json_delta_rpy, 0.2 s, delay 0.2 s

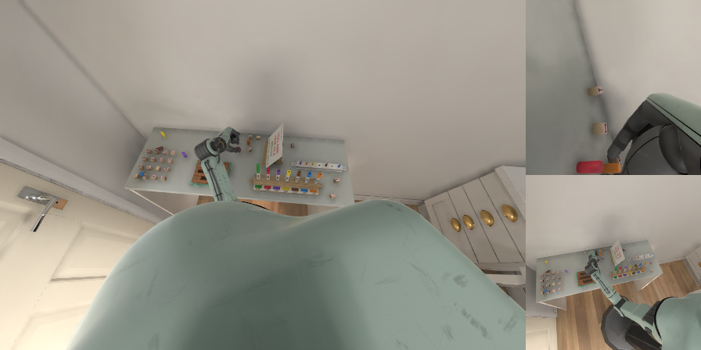R 619 -227 54, -11 -57 -82, 94 -32 10, 11, tips 20 35 149, 20 78 150, 8 52 89, -13 48 79. Base. Head -33 62. Camera 84 -35 775, 39 -25 -88, -54 -84 0

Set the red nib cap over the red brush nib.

{"arm": {"position": {"x": 0.3, "y": -0.1, "z": -6.8}, "grip": 0.03, "thumb": {"thumb_x": -0.1, "thumb_y": 5.1, "thumb_z": 0.0}, "index": {"index_x": 1.2, "index_y": -4.3, "index_z": 0.0}}}
